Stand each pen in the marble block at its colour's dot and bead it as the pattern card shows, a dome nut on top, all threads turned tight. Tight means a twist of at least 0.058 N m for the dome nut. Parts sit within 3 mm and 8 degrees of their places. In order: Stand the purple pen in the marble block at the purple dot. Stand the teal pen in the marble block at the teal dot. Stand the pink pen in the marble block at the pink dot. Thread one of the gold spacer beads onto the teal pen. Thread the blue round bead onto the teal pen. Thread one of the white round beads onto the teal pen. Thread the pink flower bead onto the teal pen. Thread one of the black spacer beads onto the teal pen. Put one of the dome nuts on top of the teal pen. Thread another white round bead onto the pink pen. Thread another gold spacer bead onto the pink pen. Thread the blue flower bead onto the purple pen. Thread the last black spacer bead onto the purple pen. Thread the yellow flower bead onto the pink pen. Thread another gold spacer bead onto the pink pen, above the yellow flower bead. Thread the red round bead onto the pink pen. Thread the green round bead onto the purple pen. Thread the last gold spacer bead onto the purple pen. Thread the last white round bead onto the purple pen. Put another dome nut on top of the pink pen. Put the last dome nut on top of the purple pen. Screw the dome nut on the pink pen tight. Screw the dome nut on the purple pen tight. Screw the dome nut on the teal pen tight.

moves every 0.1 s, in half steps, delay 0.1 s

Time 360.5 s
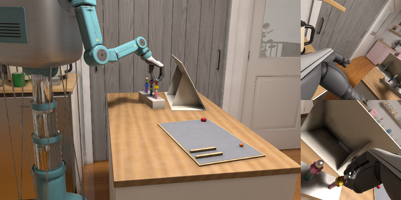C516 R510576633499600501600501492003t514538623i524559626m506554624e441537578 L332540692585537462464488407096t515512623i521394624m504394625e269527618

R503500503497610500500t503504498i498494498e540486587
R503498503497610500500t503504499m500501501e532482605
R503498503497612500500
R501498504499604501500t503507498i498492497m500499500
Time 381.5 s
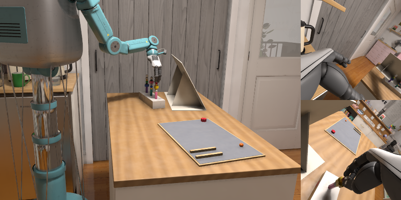C516 R511576634500600500518500402005t515537624i523556625m506558625e451527613 L332540693585537462464488407096t515512623i521394624m504394625e269527618

Rt500506498i500497499m500496498
R501500501500498500500t500502499i500499499m500499499
R500500500500494500500t500499500i500501500m500501500
R500500500500492500500t500499500i500502500m500501500
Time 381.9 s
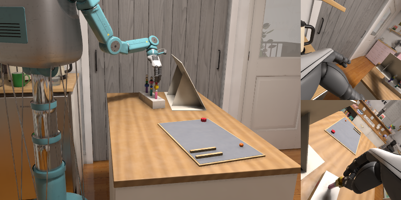C516 R511576634500600500519500402006t515536624i524556625m506558625e451528613 L332540693585537462464488407096t515512623i521394624m504394625e269527618

R500500500500484500500t500498500i500502500m500502500
R499500499500446500500t500498500i500503500m500503500
R499500499500410500500t500496500i499504500m500504500
R497500497500394500500t500497500i500505500
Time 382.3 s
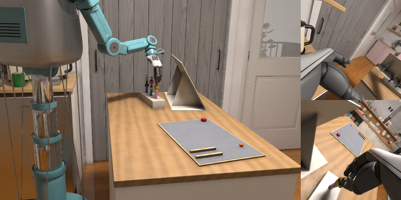C516 R511576634500600500546500411011t515534624i524559625m506561625e446533603 L332540693585537462464488407096t515512623i521394624m504394625e269527618

R497500497500390500500t500497500
R499500499500388500500e499514372
R500500497500390500500
R500500497501390501500
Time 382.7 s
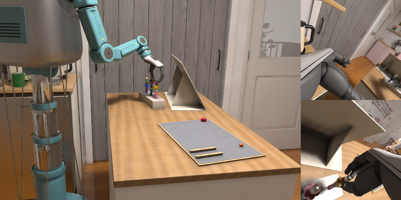C516 R511576634500600499596500472018t515531624i524563625m506563625e446536578 L332540693585537462464488407096t515512623i521394624m504394625e269527618

R500500497501390501500e547464375
R503498497501390501500
R503500497501390501500
R504498499504392502500
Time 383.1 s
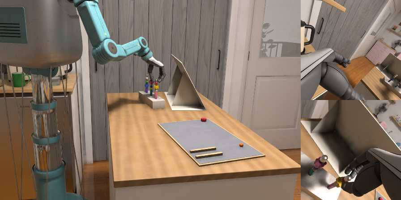C516 R511576633500600498586501551018t515531624i524563625m506564625e459526554 L332540692585537462464488407096t515512623i521394624m504394625e269527618

R504498499503396503500
R504498499503408503500
R507498499501420501500
R509498498501426501500e565432522
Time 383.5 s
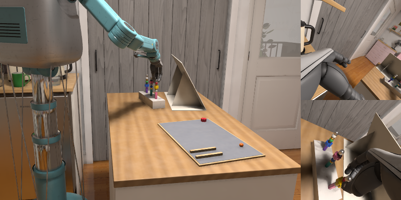C516 R510576633500600499530501595018t515531624i524563625m506564625e479504548 L332540692585537462464488407096t515512623i521394624m504394625e269527618

R511498498501426501500e538472533
R508496501501426501500
R504496502501420499500
R503498503501406499500
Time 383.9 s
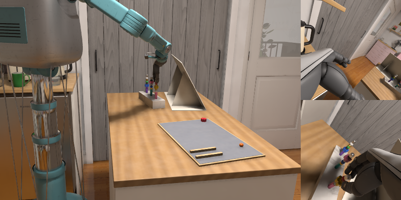C516 R511576633500600499476501597018t515531624i524563625m506564625e485502556 L332540693585537462464488407096t515512623i521394624m504394625e269527618

R503498503501408501500
R503498503501444501500
hold
hold
